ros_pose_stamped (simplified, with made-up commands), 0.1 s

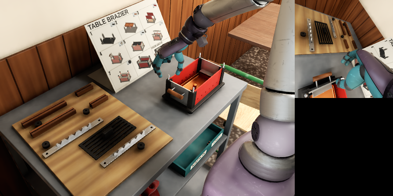R 497 -106 158, -1 -1 -100, 65 76 -1, 50, tips 15 14 124, 24 79 125, 6 79 125, -10 40 66, -21 39 60. Base. Camera -28 526 738, 54 -53 -65, -71 -71 0
pose: {position: {x: 0.4966, y: -0.1056, z: 0.1581}, orientation: {x: -0.348, y: -0.938, z: 0.006, w: 0.005}}
gripper: {position: 0.0501}
thumb: {thumb_x: 0.0148, thumb_y: 0.0141, thumb_z: 0.1242}
index: {index_x: 0.0238, index_y: 0.0790, index_z: 0.1253}
middle: {middle_x: 0.0061, middle_y: 0.0795, middle_z: 0.1251}
ring: {ring_x: -0.0098, ring_y: 0.0402, ring_z: 0.0658}
little: {little_x: -0.0212, little_y: 0.0388, little_z: 0.0598}
base: {forward: 0.0000, left: 0.0000, turn_left: 0.000}

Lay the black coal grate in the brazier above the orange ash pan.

pose: {position: {x: 0.5047, y: -0.0304, z: 0.1585}, orientation: {x: -0.448, y: -0.894, z: 0.004, w: 0.005}}
thumb: {thumb_x: 0.0147, thumb_y: 0.0139, thumb_z: 0.1242}
index: {index_x: 0.0237, index_y: 0.0795, index_z: 0.1254}
middle: {middle_x: 0.0060, middle_y: 0.0799, middle_z: 0.1251}
ring: {ring_x: -0.0099, ring_y: 0.0401, ring_z: 0.0649}
little: {little_x: -0.0209, little_y: 0.0388, little_z: 0.0598}
